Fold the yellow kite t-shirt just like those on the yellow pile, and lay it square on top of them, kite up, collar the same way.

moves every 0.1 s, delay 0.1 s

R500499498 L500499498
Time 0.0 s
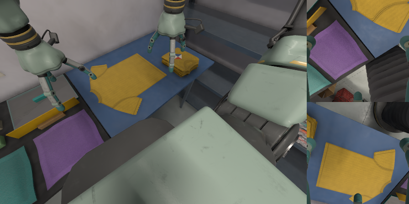C557 R513569349500600500417500444142t500418647i571541647m429541647e576489325 L426571311500600500583500556142t500582647i571459647m429459647e382518257 E466557

E491498
E467493
E434485
E400477
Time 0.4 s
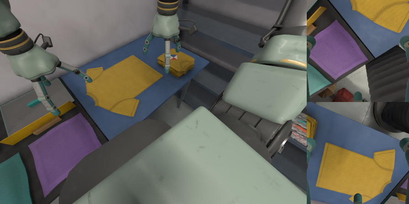C556 R508569350500600500420500441142t500418647i571541647m429541647e572489327 L423572308500600500581500559142t500582647i571459647m429459647e381519252 E462557

R500498499 E376472
E366470
E373472
E394476
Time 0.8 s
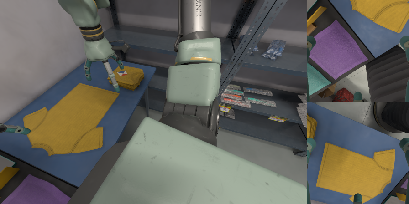C551 R457572341500600500455500411142t500418647i571541647m429541647e524492350 L400575265500600500545500589142t500582647i571459647m429459647e388522196 E432550

E428484
hold
hold
hold
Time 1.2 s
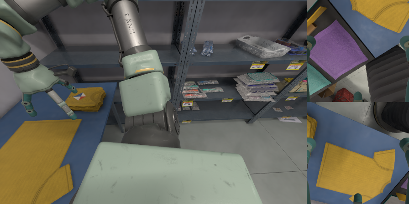C546 R415574317500600500491500400142t500418647i571541647m429541647e474494350 L391577226500600500509500600142t500582647i571459647m429459647e404524157 E415546

hold
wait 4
R502498500
R503497503499501501500
R505496506498502501500
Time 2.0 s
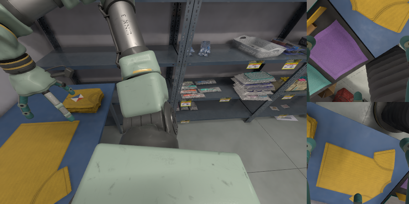C546 R414574315500600500493500400142t500418647i571541647m429541647e472494350 L391577224500600500507500600142t500582647i571459647m429459647e406524155 E414546

R508495510497503501500
R510494513496504502500
R512493516495505502500
R513493517494505502500
